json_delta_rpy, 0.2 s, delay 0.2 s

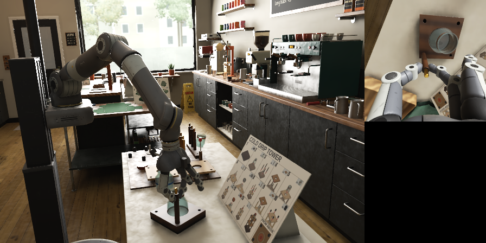R 391 -595 922, 6 3 -100, 90 44 7, 10, tips 0 -18 175, 30 101 174, 0 16 177, -30 95 176. Base. Camera 119 -1527 1427, 30 92 -25, 95 -32 -4

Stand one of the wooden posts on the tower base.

{"arm": {"position": {"x": 0.0, "y": -0.1, "z": 0.5}, "grip": 0.08, "thumb": {"thumb_x": 0.0, "thumb_y": -14.3, "thumb_z": 5.2}, "index": {"index_x": 0.0, "index_y": -2.8, "index_z": 1.7}, "middle": {"middle_x": 0.0, "middle_y": 22.8, "middle_z": 9.8}}}
